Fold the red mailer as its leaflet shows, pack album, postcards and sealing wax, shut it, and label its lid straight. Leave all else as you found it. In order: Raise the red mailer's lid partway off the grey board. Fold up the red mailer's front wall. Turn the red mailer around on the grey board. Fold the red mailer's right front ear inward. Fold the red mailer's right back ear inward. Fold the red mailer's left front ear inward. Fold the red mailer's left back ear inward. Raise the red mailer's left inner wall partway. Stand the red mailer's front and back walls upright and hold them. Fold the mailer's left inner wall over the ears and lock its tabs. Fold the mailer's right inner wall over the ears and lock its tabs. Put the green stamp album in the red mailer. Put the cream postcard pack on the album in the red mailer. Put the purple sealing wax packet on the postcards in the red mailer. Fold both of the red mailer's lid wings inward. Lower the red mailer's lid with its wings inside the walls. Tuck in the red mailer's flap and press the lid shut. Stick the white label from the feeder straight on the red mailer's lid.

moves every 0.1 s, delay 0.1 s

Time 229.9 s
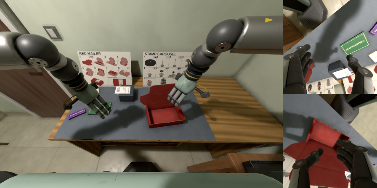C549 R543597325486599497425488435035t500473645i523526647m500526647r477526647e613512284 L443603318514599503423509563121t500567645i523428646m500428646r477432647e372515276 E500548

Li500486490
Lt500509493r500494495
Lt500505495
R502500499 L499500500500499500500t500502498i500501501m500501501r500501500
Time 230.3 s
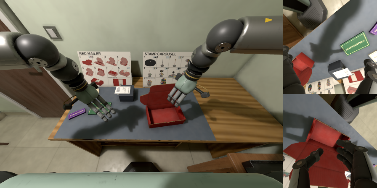C549 R543597325486599497425488435035t500473645i523526647m500526647r477526647e613512284 L443603318514599503423509563126t500598629i523398629m500401631r477398629e372515276 E500548

R518501497501497500500 L487503517498487502500t500497503i500506504m500505503r500505503
R539503494501492500500 L472508538497471504500i500510506r500506504
R551505493501490501500 L465511548496463505500t500496504i500505503m500505503r500506503
R553506493501490501500e528516470 L464512548496462506500t500495504i500505502m500505503r500506503e515502522
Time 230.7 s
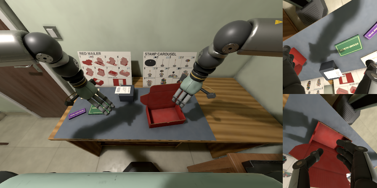C549 R551597324487599497429488431035t500473645i523526647m500526647r477526647e619514279 L437605327511599503411508545126t500599628i523403632m500404633r477403632e373516279 E500548

R553506493502490500500e525515470 L469518540496468505500t500495504i500504502r500505503e516503522
R551505493502491500500 L478525527498478503500t500496503i500502501m500502501r500501501
R551505492502490499500 L487533515500488502500t500501500i500501501m500499500r500501501
R550505492502490499500e515516476 L494539505t500501500m500501500
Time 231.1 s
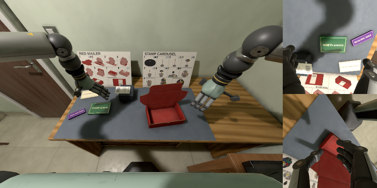C549 R571600322485599498438489422035t500473645i523526647m500526647r477526647e630522265 L424612343504600500400504503126t500595632i523408635m500408635r477408635e378519287 E500548

R533502495501494500500e508506485 L499542501t500492505i500505503m500506503r500506503e499528513
R512500498 L500542499t500497502i500500499m500499499r500501501
L498528499500500500500i500501500m500499500
L498511499i500498499m500498499r500498499
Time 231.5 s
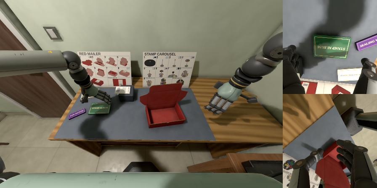C549 R589602320485599498447491415035t500473645i523526647m500526647r477526647e635528257 L422632346502600500400502496126t500591635i523411636m500411637r477411637e378530292 E500548

Li500499500
hold
hold
R500499499
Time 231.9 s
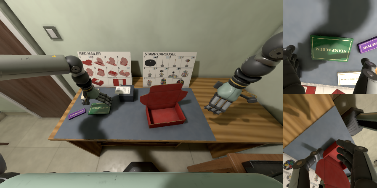C549 R589602320486599498447491416035t500473645i523526647m500526647r477526647e635528257 L422635346502600500400502496126t500592634i523409635m500409636r477409636e378531293 E500548

L499500500
R499500500 L498500501
R499500500
R499499500
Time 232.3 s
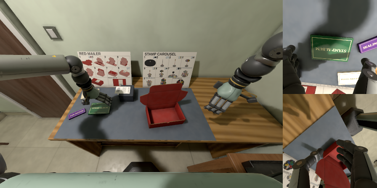C549 R589602320486599498447491416035t500473645i523526647m500526647r477526647e635527257 L422635346502600500400502496126t500592634i523409635m500409636r477409636e378531293 E500548

hold
hold
L500515499e499515504
L500529500e500523507
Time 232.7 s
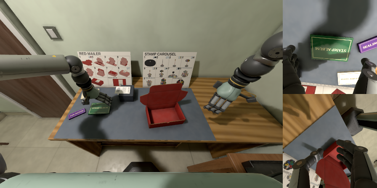C549 R589602320486599498447491416035t500473645i523526647m500526647r477526647e635527258 L422635347502600500400502496126t500592634i523409635m500409636r477409636e378531293 E500548

L499530499e503520508
L499520500
L500516498
L500514498
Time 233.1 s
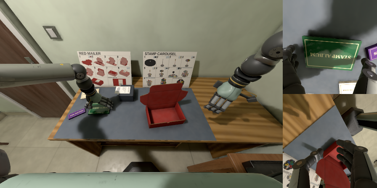C549 R589602320486599498447491416035t500473645i523526647m500526647r477526647e635527257 L422647346502600500400502496126t500592634i523409635m500409636r477409636e379539295 E500548

R500499498 L499508499
L500502500
hold
hold
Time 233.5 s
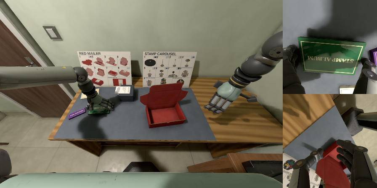C549 R589602320486599498447491416035t500473645i523526647m500526647r477526647e635527258 L422650347502600500400502496126t500592634i523409635m500409636r477409636e379541296 E500548

Lt500499501i500502501m500502501r500502501
Lt500495504i500506504m500505504r500506504
L499499499t500492506i500509506m500509506r500509506
Lt500489508i500511508m500511508r500511508
Lt500487508i500511507m500512507r500511507
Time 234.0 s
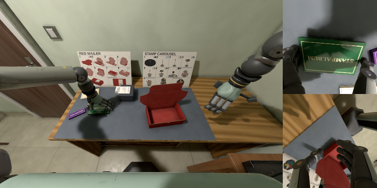C549 R589602320486599498447491416035t500473645i523526647m500526647r477526647e635527258 L421650347502600500400502496126t500589637i523415639m500415640r477415640e379541296 E500548

Lt500494503i500500501m500501500r500501500
Lt500491504i500500499m500501500r500501500
Lt500486506i500504500m500504501r500504501
Lt500482508i500507502m500507503r500507503
hold
Lt500484507m500507503r500507503
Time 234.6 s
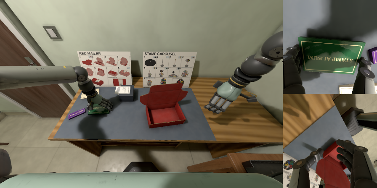C549 R589602320486599498447491416035t500473645i523526647m500526647r477526647e635527258 L421649347501600500400501496126t500585639i523419642m500419642r477419642e379541297 E500548

hold
hold
L500494498
L500485498
L500471499
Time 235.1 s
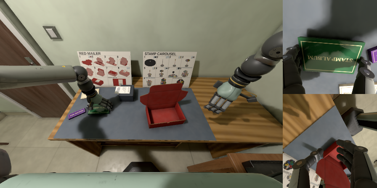C549 R589602320486599498447491416035t500473645i523526647m500526647r477526647e635527258 L421648346502600500400502496126t500584640i523419642m500419642r477419642e379540296 E500548

L501461499
L502457498e500479494
L506460495t500486506i500507503m500508503e502481496
L520469491e506485501
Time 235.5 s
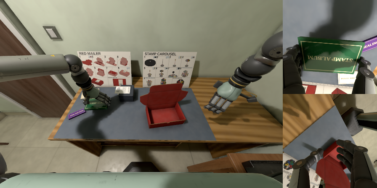C549 R589602320486599498447491416035t500473645i523526647m500526647r477526647e635527257 L422634346502600500400502496126t500584640i523419642m500419642r477419642e377533293 E500548

L534479485500499500500e512488507
L547488480500498500500e517491513
L556494476500497500500e524493519
L559497474500497500500
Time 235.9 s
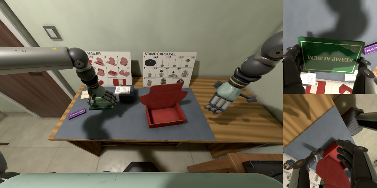C549 R589602320486599498447491416035t500473645i523526647m500526647r477526647e635527258 L439624339502600500400502494126t500584640i523419642m500419642r477419642e381528294 E500548

L559497473500498500500
L559496474500498500500
L558496475500498499500t500487506m500508504r500508504e542496523
L559496474499498499500e547494521
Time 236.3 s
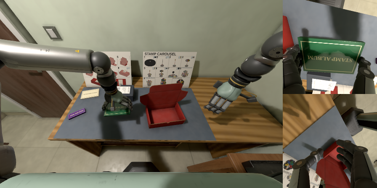C549 R589602320486599498447491416035t500473645i523526647m500526647r477526647e635527258 L465622328502600501400502490126t500584640i523419642m500419642r477419642e395526304 E500548

L559496477500498499500e551496519
L559498484500498500500e554499518
L559499494e557502515
L561501504500499499500e559504511
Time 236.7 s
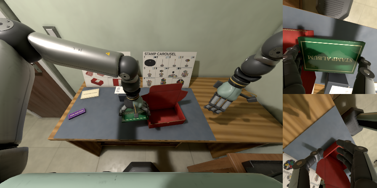C549 R588602320486599498447491416035t500473645i523526647m500526647r477526647e635527258 L492622320501600500401502488126t500584640i523419642m500419642r477419642e418524313 E500548

L560502512500499499500e559505506
L561502515e561508502
L560503515t500488506i500508504r500507503e561508497
L554506514e557509493
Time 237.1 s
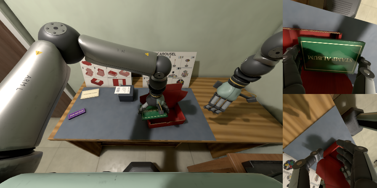C549 R588602320486599498447491416035t500473645i523526647m500526647r477526647e635527258 L516623324502600500401502486126t500584640i523419642m500419642r477419642e445526316 E500548

L544511512
L525521508
L507530505
L498535504
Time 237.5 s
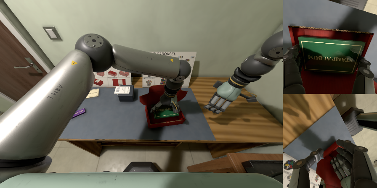C549 R588602320486599498447491416035t500473645i523526647m500526647r477526647e634527258 L535631329502600500401502487126t500585640i523420642m500419643r477419643e464531313 E500548

L497535503
L498527501
L499518500
L500513499
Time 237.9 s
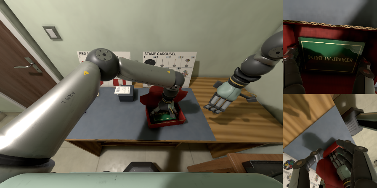C549 R588602320486599498447491416035t500473645i523526647m500526647r477526647e634527258 L535644331502600500401502487126t500585640i523420642m500419643r477419643e467541314 E500548

L499511499
L498506499
hold
hold
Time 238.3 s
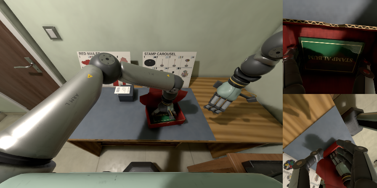C549 R588602320486599498447491416035t500473645i523526647m500526647r477526647e634527258 L535648331502600500401502487126t500585640i523420642m500420643r477419643e468544315 E500548

Lt500491504i500505502m500506502r500505502
Lt500497502i500502501m500502501r500502501
Lt500501500i500499500m500499500r500499500
Lt500501500m500499500
Lt500500499i500499499m500499499r500499499
Lt500500499i500499499m500499499r500499499
L499500499t500502497i500497497m500497497r500497497
Lt500507495i500493495m500493495r500493495
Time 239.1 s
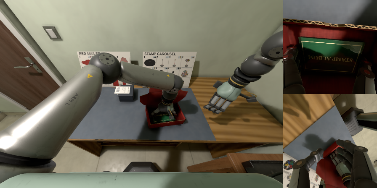C549 R588602320486599498447491416035t500473645i523526647m500526647r477526647e634527258 L535648331502600500401502487126t500587638i523418642m500418642r477418642e468544315 E500548

Li500493495m500493495r500493495
Lt500504497
Lt500501499i500497498m500497498r500497498
L499499499500499500500
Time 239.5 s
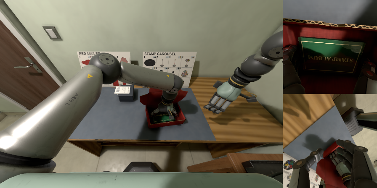C549 R588602320486599498447491416035t500473645i523526647m500526647r477526647e634527258 L535649331502600500401502487126t500592634i523411637m500411637r477411637e467544315 E500548

hold
hold
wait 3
L498499499
Le502497499
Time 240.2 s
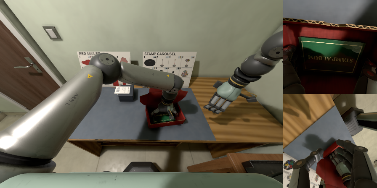C549 R588602320486599498447491416035t500473645i523526647m500526647r477526647e634527258 L535649331502600500401502486126t500592634i523410636m500410636r477410636e468545315 E500548

hold
hold
hold
L499480496t500497502i500502502m500503502r500504503
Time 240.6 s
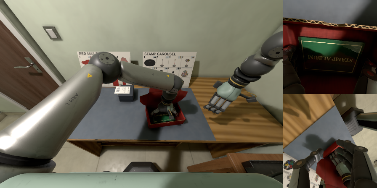C549 R588602320486599498447491416035t500473645i523526647m500526647r477526647e634527258 L535649331502600500401502486126t500592634i523410636m500410636r477410636e468544315 E500548

L500461493t500498501i500500501m500501500r500502501
L500453491t500490506i500505503m500505503r500506503
L497454488t500498502i500502502m500501502r500502502
L483460484t500499501i500503502m500499500r500501501e480473499
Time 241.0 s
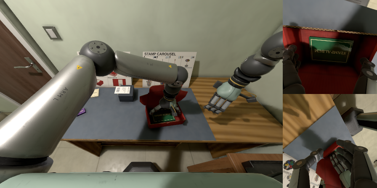C549 R588602320486599498447491416035t500473645i523526647m500526647r477526647e634527258 L535633328502600501401502486126t500588637i523412638m500413638r477414638e465536314 E500548

L466469481t500490506i500508505m500505503r500507504e465472501
L449478477t500499501i500502501m500502501r500501501e452472501
L437485475t500501500i500499500r500499500e442478500
L432489481i500497498r500497498e437486498
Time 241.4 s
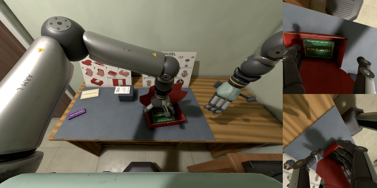C549 R588602320485599498447491416035t500473645i523526647m500526647r477526647e634527258 L518620320502600501401503486126t500584640i523417641m500415639r477417641e450523314 E500548

L431491491e435491494
L433494509e438496490
L432497526499499500500e439500486
L432499537499498500500
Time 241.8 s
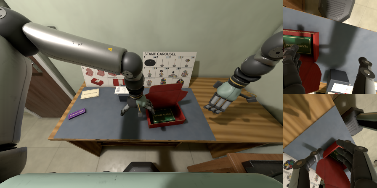C549 R588602320486599498447491416035t500473645i523526647m500526647r477526647e635527258 L493617318503600501401503486126t500587638i523414639m500415639r477415639e422518312 E500548

L433500540500498501500
L433500541500498501500
L434499540500498501500e467503483
L433499541501498500500e473502484
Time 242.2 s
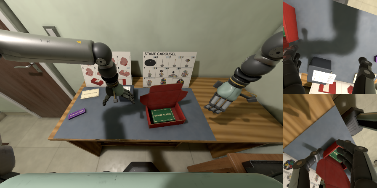C549 R589602320486599498447491416035t500473645i523526647m500526647r477526647e635527258 L460617338503600500402503482126t500587638i523414639m500415639r477414639e399521304 E500548

L434499540501498500500e480503488
L432499541
L434500541500499501500
L433500541500498501500
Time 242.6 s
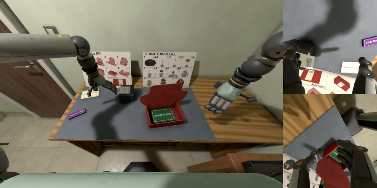C549 R589602320486599498447491416035t500473645i523526647m500526647r477526647e635527258 L431617357503600500402503480126t500587638i523414639m500415639r477414639e388522298 E500548

L434500541
L436499540501498500500
L438501539
L451510531501499501500
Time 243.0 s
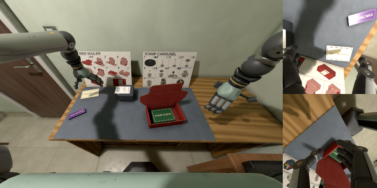C549 R589602320486599498447491416035t500473645i523526647m500526647r477526647e635527257 L401617375504600500403503477126t500587638i523414639m500415639r477414639e391526301 E500548

L466521522
L482534512
L494542504e508535511
L500530500e503525506
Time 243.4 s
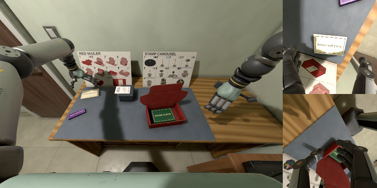C549 R589602320486599498447491416035t500473645i523526647m500526647r477526647e635527257 L388628384503600500403502477126t500587638i523414639m500415639r477414639e400537310 E500548

L500511498e502512503
Le502504502
hold
L501500498
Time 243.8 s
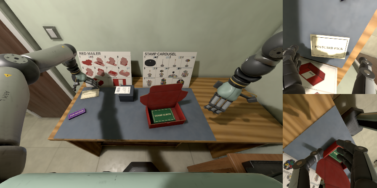C549 R589602320486599498447491416035t500473645i523526647m500526647r477526647e635527257 L388634384502600500403502477126t500587638i523414639m500415639r477414639e400543311 E500548

hold
L501500498
L501500498
hold
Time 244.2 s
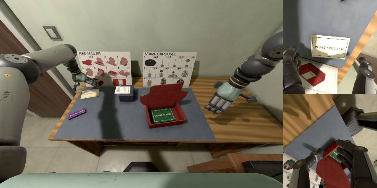C549 R589602320486599498447491416035t500473645i523526647m500526647r477526647e635527257 L388634384502600500403502477126t500587638i523414639m500415639r477414639e400543311 E500548

hold
L503515498
L506529498500501500500
L504529498
L501520498
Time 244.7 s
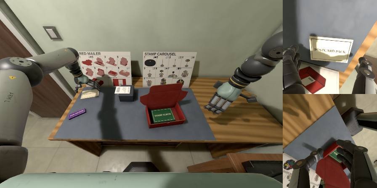C549 R589602320486599498447491416035t500473645i523526647m500526647r477526647e635527257 L390641384502600500403502477126t500587638i523414639m500415639r477414639e400547312 E500548

L500517497
L500514498
L500507498
hold
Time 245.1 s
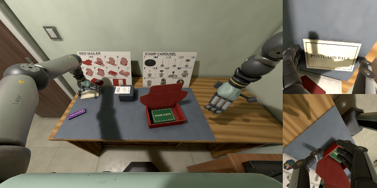C549 R589602320486599498447491416035t500473645i523526647m500526647r477526647e635527257 L390649384502600500403502478126t500587638i523414639m500415639r477414639e401552312 E500548

L500500498
hold
Lt500500499
hold
Lt500494504i500503502m500502502r500502502
Lt500490506i500507504m500506504r500505504
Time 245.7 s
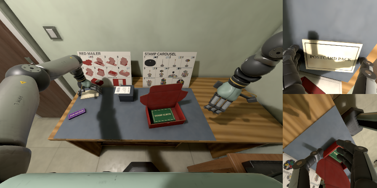C549 R589602320486599498447491416035t500473645i523526647m500526647r477526647e635527257 L390650384502600500403502478126t500588637i523414639m500415639r477414639e401553312 E500548

Lt500489507i500510506m500509506r500509506
Lt500487506i500511506m500511506r500511506
Lt500488505i500510504m500511504r500512504
Lt500489504i500503502m500506502r500506502
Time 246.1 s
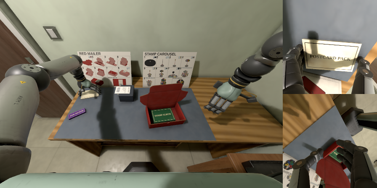C549 R589602320486599498447491416035t500473645i523526647m500526647r477526647e635527258 L390649384501600500403501478126t500583641i523422644m500422644r477421644e401553313 E500548

Lt500501500i500498500m500499500r500499500
Lt500497502i500501501m500501501r500500501
Lt500491504i500505502m500505502r500505502
Lt500485506i500508503m500509503r500509503
L500503498r500508503
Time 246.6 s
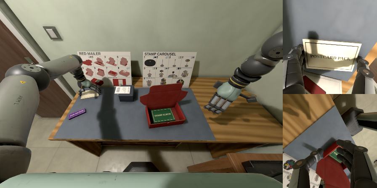C549 R589602320486599498447491416035t500473645i523526647m500526647r477526647e635527258 L390649384502600500403502477126t500580642i523425646m500426646r477426646e401552313 E500548

Lt500482507i500511503m500511503r500510503
Lt500481507i500510503m500511503r500510503
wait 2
L499496498
L499486498
L500470498
